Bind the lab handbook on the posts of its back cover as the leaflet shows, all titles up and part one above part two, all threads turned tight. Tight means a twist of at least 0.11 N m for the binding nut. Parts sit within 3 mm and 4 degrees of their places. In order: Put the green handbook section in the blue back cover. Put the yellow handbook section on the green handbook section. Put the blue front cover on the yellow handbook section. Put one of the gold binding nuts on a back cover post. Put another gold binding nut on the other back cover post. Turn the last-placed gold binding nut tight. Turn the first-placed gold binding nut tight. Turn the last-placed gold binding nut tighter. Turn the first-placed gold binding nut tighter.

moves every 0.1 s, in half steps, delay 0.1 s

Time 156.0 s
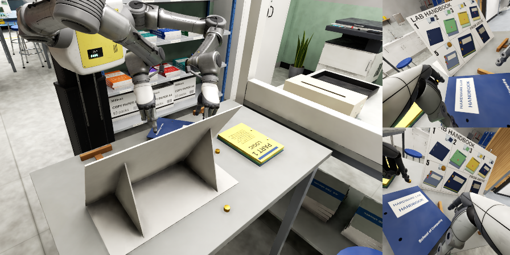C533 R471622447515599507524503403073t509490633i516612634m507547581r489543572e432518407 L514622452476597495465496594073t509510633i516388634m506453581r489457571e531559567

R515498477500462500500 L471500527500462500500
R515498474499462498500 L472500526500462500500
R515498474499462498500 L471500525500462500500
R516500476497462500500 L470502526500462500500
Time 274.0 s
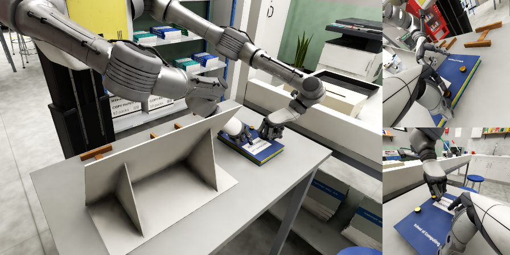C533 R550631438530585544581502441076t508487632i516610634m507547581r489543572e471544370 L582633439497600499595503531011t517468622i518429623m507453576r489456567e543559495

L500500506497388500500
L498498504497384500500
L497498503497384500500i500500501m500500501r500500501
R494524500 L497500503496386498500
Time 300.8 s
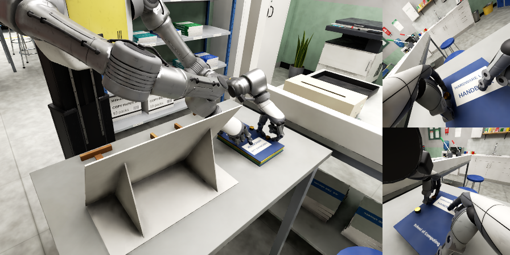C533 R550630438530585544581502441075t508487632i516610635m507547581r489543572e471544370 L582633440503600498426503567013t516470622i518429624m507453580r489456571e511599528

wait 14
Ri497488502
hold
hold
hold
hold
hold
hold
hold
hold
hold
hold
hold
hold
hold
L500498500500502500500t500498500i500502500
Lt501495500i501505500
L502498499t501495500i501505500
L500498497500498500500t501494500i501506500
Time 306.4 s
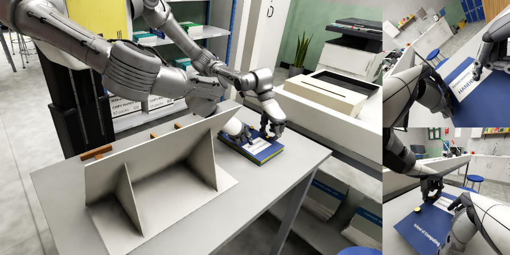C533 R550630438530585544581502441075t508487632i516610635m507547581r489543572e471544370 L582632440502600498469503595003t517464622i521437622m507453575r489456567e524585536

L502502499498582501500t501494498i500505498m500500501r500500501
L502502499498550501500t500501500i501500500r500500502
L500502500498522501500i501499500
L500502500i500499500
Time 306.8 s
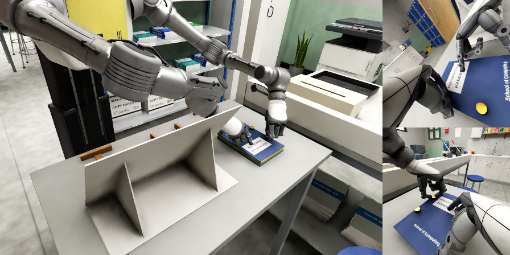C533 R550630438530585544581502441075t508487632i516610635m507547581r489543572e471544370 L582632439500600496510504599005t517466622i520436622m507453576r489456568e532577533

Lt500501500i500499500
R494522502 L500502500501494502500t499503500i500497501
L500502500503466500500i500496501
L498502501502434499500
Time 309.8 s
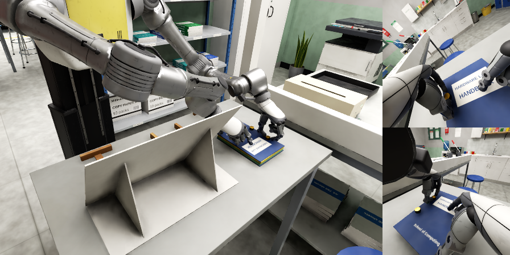C533 R550630438530585544581502441075t508487632i516610635m507547581r489543572e471544370 L582632440503600498427504568007t517466622i518433624m507453580r489456571e514596531

Lt500501500i501505500
Li501505500
Lt500495498i500504498
Lt502485495i502511494m500500498r500500498
Lt502477491i503517489m500500496r500500497
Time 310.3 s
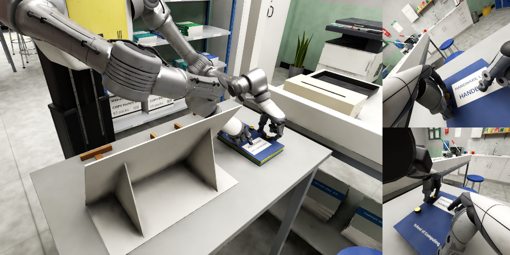C533 R550630438530585544581502441075t508487632i516610635m507547581r489543572e471544370 L582632440503600498427504568006t517467622i519436624m507453580r489456571e514596531

Lt503477491i504519489r500500497
Lt502477491m500500497r500500497
Lt502477491m500500497r500500497
Lt503477491m500500497r500500497
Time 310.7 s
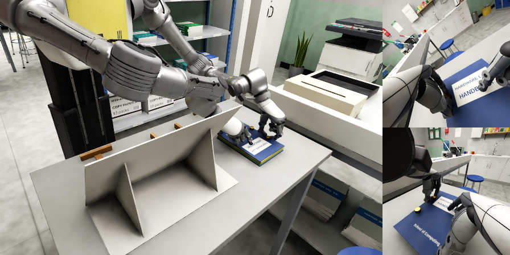C533 R550630438530585544581502441075t508487632i516610635m507547581r489543572e471544370 L582632440503600498427504568003t517465622i519438622m507453576r489456568e514596531

Lt503477490m500500497r500500497
Lt503477490m500500497r500499497
Lt503477490m500500497r500499497
Lt503477490m500500497r500499497
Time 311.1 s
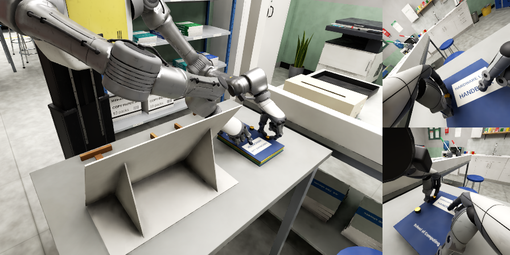C533 R550630438530585544581502441075t508487632i516610635m507547581r489543572e471544370 L582632440503600498427504568003t517464622i519438623m507453572r489456564e514596531

Lt503477490m500499497r500499498
Lt503477490i504518490
Lt503477490m500499499r500499499
Lt503477490
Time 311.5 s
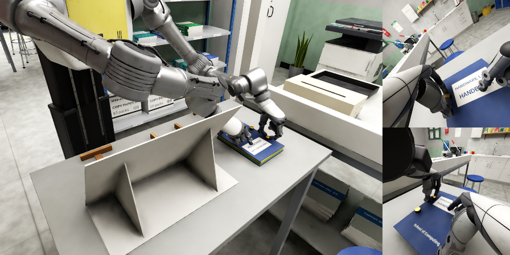C533 R550630438530585544581502441075t508487632i516610635m507547581r489543572e471544370 L582632440503600498427504568003t517464622i519438623m507452568r489454561e514596531

L502502499500514500500t503477490
L502502499500528500500t503477490
L502502499500536500500t503477490
L502502499500538500500t503477490
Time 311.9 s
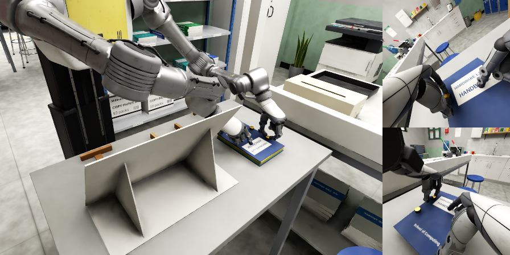C533 R550630438530585544581502441075t508488632i516610635m507547581r489543572e471544370 L582632440503600497436504577003t517464622i519438623m507452568r489454560e516594533

L502502499500538500500t503477490
L502500499500536500500t503477490
L502500499500536500500t503477490
L502502499500536500500t503477490
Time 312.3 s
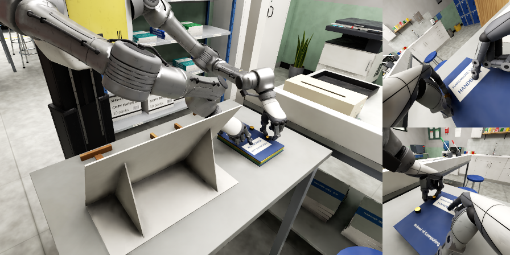C533 R550630438530585544581502441075t508488632i516610635m507547581r489543572e471544370 L582632440502600497461504592003t517464622i519438623m507452568r489454560e523586537

L502502499500538500500t503477490i504517491
L502502499500538500500t503477490
L502502499501536502500t503477490
L502502499501534502500t502483493i503513493
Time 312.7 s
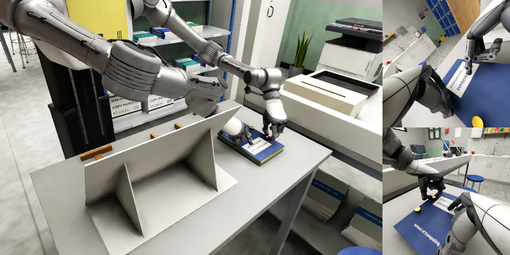C533 R550630438530585544581502441075t508488632i516610635m507547581r489543572e471544370 L582632440501600497483504599003t517464622i519438623m507452568r489454560e528581537

L502502499500522500500t501494498i501505498
Lt500501500i500499500
hold
Lt500501500
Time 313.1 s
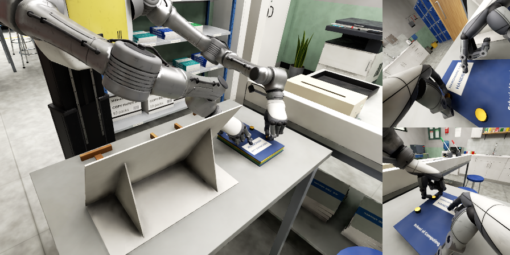C533 R550630438530585544581502441075t508488632i516610635m507547581r489543572e471544370 L582632439501600497496503600005t517466622i519437622m507452568r489454560e531577536

Lt500501500i500498500
L500502500501492502500t499503500i499496500
L500502500501456502500t499505500i498493501m500501504r500501503
L498500501500416500500i498493501m500501506r500502506e447564509
L497498500499394498500t500501500i499496501m499500506r500503507
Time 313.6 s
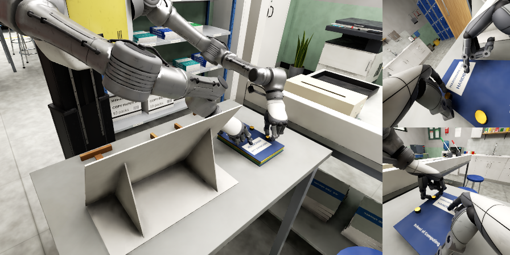C533 R550630438530585544581502441075t508487632i516610635m507547581r489543572e471544370 L583632440500600498484502599010t517469622i518433623m507452569r489454561e529579537

L496498498499394498500m499500507r500502507
L497498497500430497500m500500506r500501505
L497500497500470497500
Lm500500502r500499502
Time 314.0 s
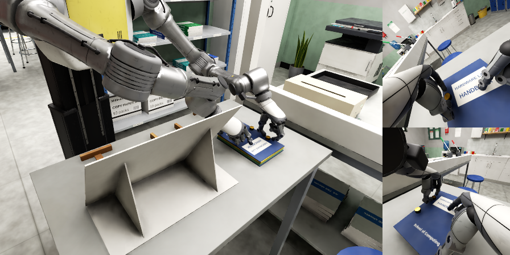C533 R550630438530585544581502441075t508488632i516610635m507547581r489543572e471544370 L582632440501600498427503568013t516470622i518429624m507453577r489457569e516594532

R496524501 Lm500500501
Lr500500501
Lm500500501
L502498499
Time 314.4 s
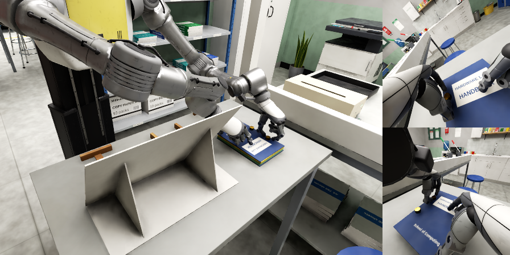C533 R550630438530585544581502441075t508487632i516610635m507547581r489543572e471544370 L582632440502600498425503566013t516470622i518429624m507453580r489456571e516595532

hold
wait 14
L499500498500502500500
L499502498500504500500t500498500i500502500
Lt501495500i501505500
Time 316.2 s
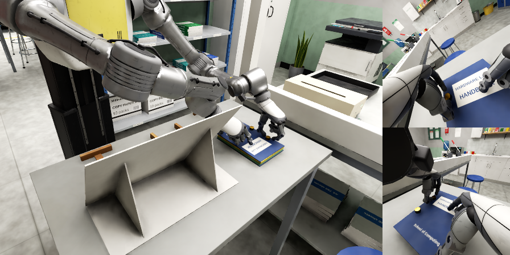C533 R550630438530585544581502441075t508487632i516610635m507547581r489543572e471544370 L582632440502600498426503567013t516470622i518429624m507453580r489457571e516595532

hold
Lt501495500i501505500
Lt500500499i500505500
Lt500501500i500505500
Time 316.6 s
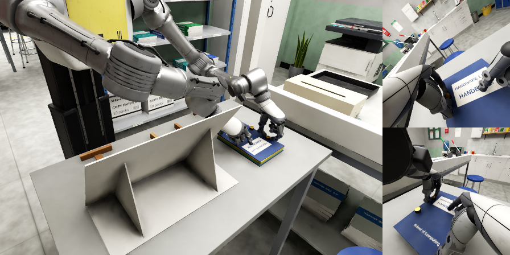C533 R550630438530585544581502441075t508487632i516610635m507547581r489543572e471544370 L582632440502600498427503568006t517466623i519434624m507453580r489457571e516595532

Lt500501500i500502500
Lt501490498i501507497m500500499r500500499
Lt502481494i503514492m500500497r500500497
Lt502476491i504520488m500500496
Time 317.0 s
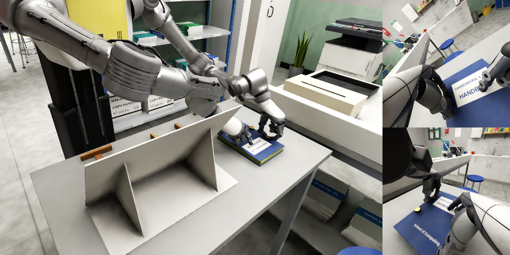C533 R550630438530585544581502441075t508487632i516610635m507547581r489543572e471544370 L582632440502600498427503568004t517465622i519437624m507453580r489457571e516595532

Lt502478491r500500497
L500502497t502478491i503518490m500500497r500500497
Lt502477490i503519489m500500497r500500497
Lt503477490i503519490m500500497r500500497
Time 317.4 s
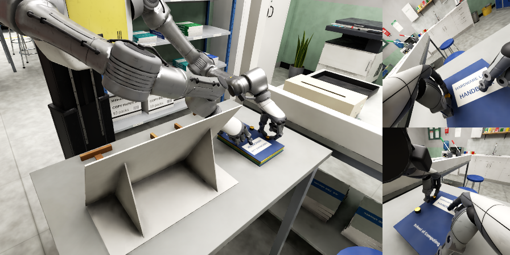C533 R550630438530585544581502441075t508487632i516610635m507547581r489543572e471544370 L582632440502600498426503568003t517464622i520438623m507453575r489457566e516595532

Lt503477490m500500497r500499497
Lt502477490m500500497r500499497
Lt503476490m500500497r500499497
Lt503476490m500500497
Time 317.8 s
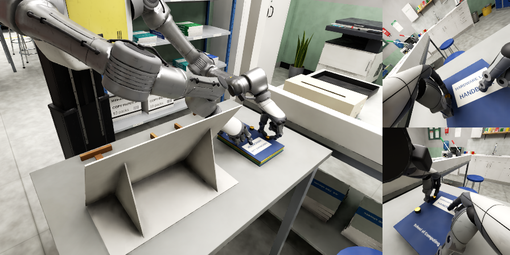C533 R550630438530585544581502441075t508487632i516610635m507547581r489543572e471544370 L582632440502600498427503568003t517465623i519438623m507453571r489456563e516595532

Lt503476490m500499497r500499498
Lt503476489
L500502497500502500500t503476489m500499499r500499499
L500502497500514500500t503476489m500499499r500498499
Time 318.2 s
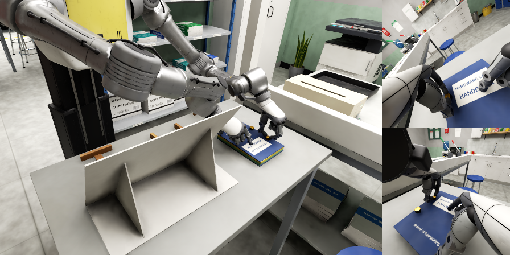C533 R550630438530585544581502441075t508487632i516610635m507547581r489543572e471544370 L582632440502600497427504568003t517465623i519438623m507452568r489455561e516594532

L500502497502528499500t503476489
L500502497502536499500t503476489
L502502499500538500500t503476489
L502502499500538500500t503476490i504518490
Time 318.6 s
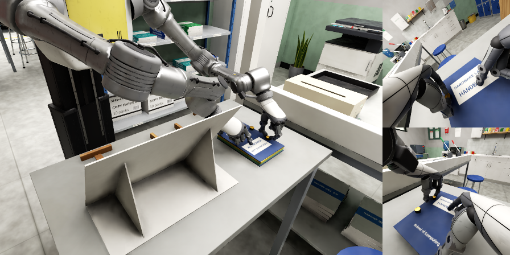C533 R550630438530585544581502441075t508487632i516610635m507547581r489543572e471544370 L582632440503600498441504581004t517465623i519438623m507451567r489453560e519591535

L502502499500536500500t503476490
L502502499500536500500t503476489
L502502499500538500500t503476489
L502502499500538500500t503476489
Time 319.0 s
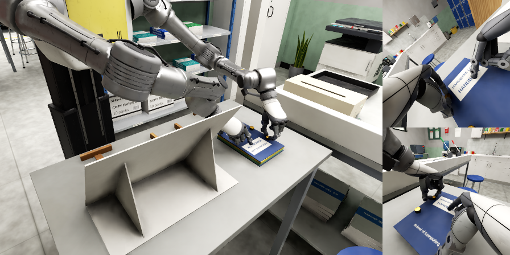C533 R550630438530585544581502441075t508487632i516610635m507547581r489543572e471544370 L582632440502600497467504594003t517464623i519438623m507451567r489453560e526582538

L502502499500536500500t503476489
L502504499501536502500t503476489
L502504499501536502500t502482493i503514493
Lt501494498i501505498
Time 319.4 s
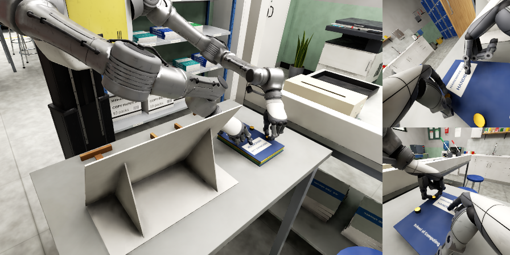C533 R550630438530585544581502441075t508487632i516610635m507547581r489543572e471544370 L582632439501600497489503599003t517464623i519438623m507451567r489453560e530577538

L502504499500508500500t500501500i500499500
hold
Lt500501500
Lt500501500i500498500
L500502500502494499500t499503500i499496500
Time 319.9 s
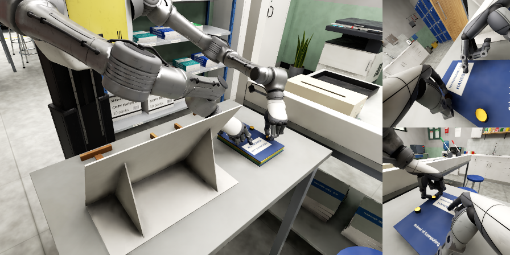C533 R550630438530585544581502441075t508487632i516610635m507547581r489543572e471544370 L582632439500600496496504600006t517466623i519437623m507451567r489453560e532575536

L500502500502456499500t499506500i498492501m500501504r500502503e474530509
L498502501500416500500i498491501m500502507r500503507
L494500500500394500500t500502500i499495501m500501509r500503507e426592487
L496498498499394498500t500499500i500499500m500501508r500502507
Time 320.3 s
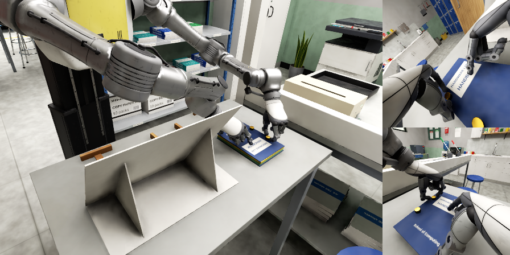C533 R550630438530585544581502441075t508487632i516610635m507547581r489543572e471544370 L582632440501600497459503591015t516472623i518428624m507453572r489456565e523586537

L499498498500430497500m500500506r500501505
L500500497500470497500t500498500
hold
R494522502
